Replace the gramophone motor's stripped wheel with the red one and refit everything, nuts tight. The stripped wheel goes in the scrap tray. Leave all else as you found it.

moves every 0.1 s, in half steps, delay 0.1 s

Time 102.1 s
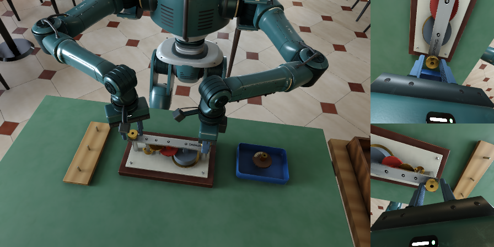C551 R464656362500600500410500457039e408605412 L521658354500600500503500600039e587609387

R500500500500376500500 L500500500500378500500
R500500500500376500500 L500500500502378500500
R500500500502378502500 L500500500502378500500
R500500500502378502500 L500500500500376500500
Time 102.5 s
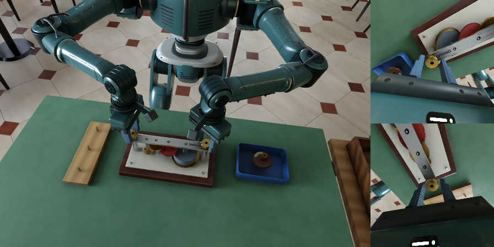C551 R464656362500600500478500403039e408605412 L521658354500600500424500565039e587610387

R502500500500378500500 L500500500500378498500
R502500500500376498500 L500500500500376498500
R500500500502376500500 L500500500500376500500
R498502500502376502500 L500500500500376500500
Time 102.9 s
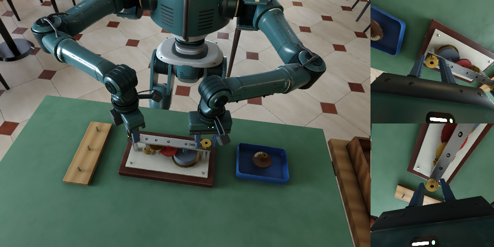C551 R464656362500600500562500421039e408604412 L520658354500600500402500482039e587612387

R500502500500378500500 L500500498500378500500
R500500500500378500500 L500500498500378500500
R500500500500378500500 L500500500502378500500
R500500500502386500500 L500500502502384500500
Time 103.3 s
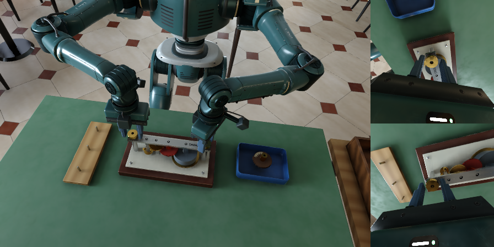C551 R464656362500600500600500499039e408604412 L521658354500600500453500412039e586614388

R500500500502428500500 L500500500500428500500
R500500500500472500500 L500500500500472500500
hold
hold
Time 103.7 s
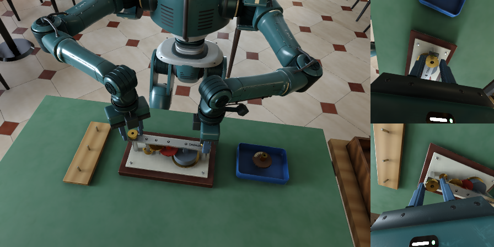C551 R464656362500600500591500541039e408604412 L521658354500600500495500400039e586615388

R500500500500500500461 L500500500500502500461
hold
hold
hold
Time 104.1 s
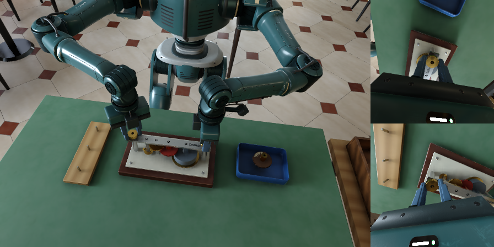C551 R464656362500600500591500541029e408604412 L521658354500600500494500400028e586615388

R500500500500510500500 L500500498500508500500
R500500500500550500500e502492498 L500500498500548500500
R500500500500594500500 L500500498498594500500
R500500500500618500500 L500500498498620500500
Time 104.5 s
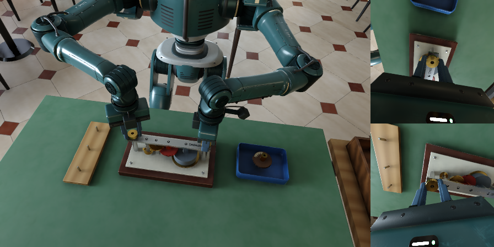C551 R464656362500600500598500519029e408603412 L521658354500600501472501404028e586615388

R500500500500624500500 L500500498498626500500
R500500500498622500500 L500500498498624502500
R500500500498624500500 L500500498498624502500
R500500500500622500500 L500500498498622502500
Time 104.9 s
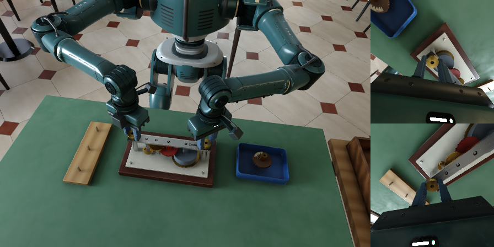C551 R464656362500600500576500436029e408603412 L521658354500600500408500462028e586613388

R500500500500622500500 L498500498498624500500
R500500500500624500500 L498500498500624502500
R500500498500624500500 L498500498500624502500
R500500498498622500500 L498500498498624502500
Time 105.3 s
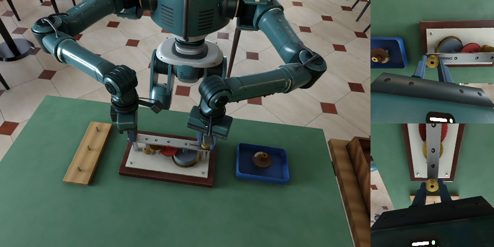C551 R464656363500600500498500400029e408604412 L521658354500600501412500547028e587611387

R500500498498624500500e500498500 L498500498498626502500
R500500498498624500500 L498500498500626502500
R500500498498624500500 L496500498500624500500
R500500498498624500500 L496500498500624502500
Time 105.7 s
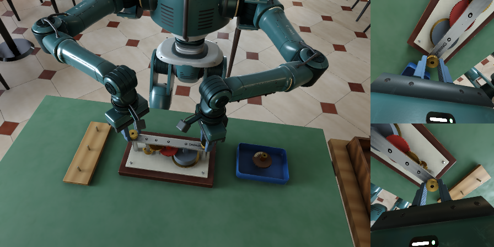C551 R464656363500600500421500439029e408604412 L521658354500600500482500598028e587609387

R500500498498624502500 L496500500500626502500
R500500498498624502500e500498500 L496500500500626502500
R500500498498622500500 L496500500500624502500
R500500498498622500500 L496500500500624502500
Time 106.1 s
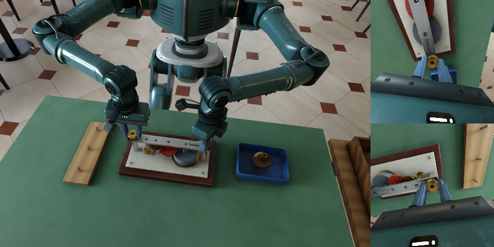C551 R464656363500600500403500524029e408605412 L521658354500600500565499576028e587608387

R500500498500622502500 L496500500500624502500
R500500498500624502500 L498500500500624502500
R500500498498624500500 L498500500500622502500
R500500498498622500500e502498498 L498500500500622502500
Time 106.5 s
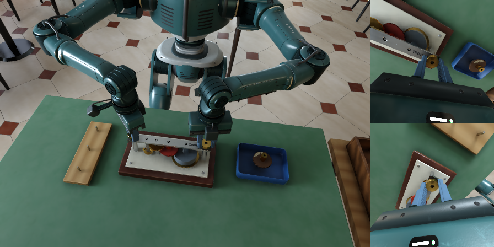C551 R464657363500600500458500591029e408606412 L521658354501600500600499496028e587607387

R500500498500614500500 L498500500500616502500
R500500498500572500500 L498500500500574502500
R500500498498530500500
L498500500500504500500
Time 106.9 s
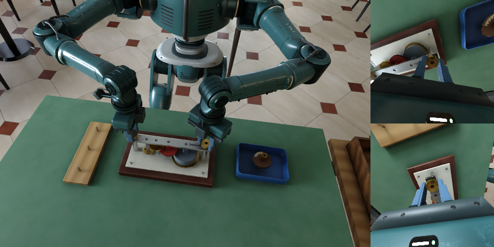C551 R464657363500600500522500598029e408606412 L521658354500600500577500436028e587607387

hold
R500500498500490500510 L498500500500492500511
R500500498500450500500 L498500500500450500500
R500500500500404500500 L500500500500406500500
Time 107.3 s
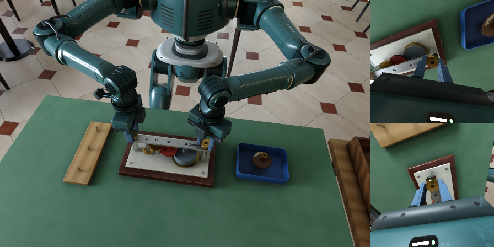C551 R464656362500600500517500599035e408606412 L520658354500600500580500440033e587607387

R500500502500382500500 L502500500500382500500
R500500500500378500500 L502500500500378500500
R500500500500378500500 L500502500500378500500
R500500500500376500500 L500502500500376500500
